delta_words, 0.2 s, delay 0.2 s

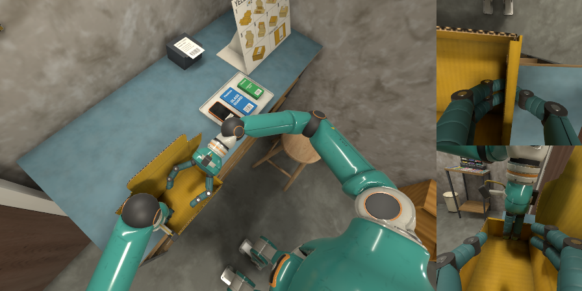R -40 587 120, -59 33 -74, -81 -18 57, 66, tips 0 -43 146, 12 41 147, -12 41 147. L -111 674 47, -1 100 -2, -63 -2 -78, 5, tips 0 10 143, 12 -12 145, -12 -12 145. Base. Camera 1552, 10 90 42, 99 -11 0

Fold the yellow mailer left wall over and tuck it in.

R right 31 up 10 away 54 tipaway 13 ccw 12 open 11t500495500i500506500m500505500 L left 36 down 1 away 33 tipaway 0 close 5t500490495i500508497m500509496 B500500500
